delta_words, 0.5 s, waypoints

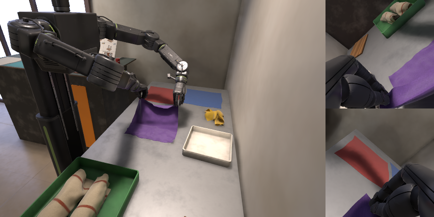R -117 445 954, 10 97 22, 40 -24 88, 0, tips 12 37 104, 17 41 105, 2 39 106, -11 38 102, -23 40 91. L 81 445 880, -4 99 -14, 22 15 96, 0, tips 12 -37 105, 15 -43 106, 4 -43 106, -11 -39 102, -23 -40 92. Base. Camera 1383, 1 48 88, 100 -3 0

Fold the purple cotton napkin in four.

R down 2 away 1 tipaway 0 open 1t504522489i499485493m502493496r500501500l500500500 L right 1 down 1 away 1 tipaway 0t504474488i502515494m500508496r500500500 B500500500
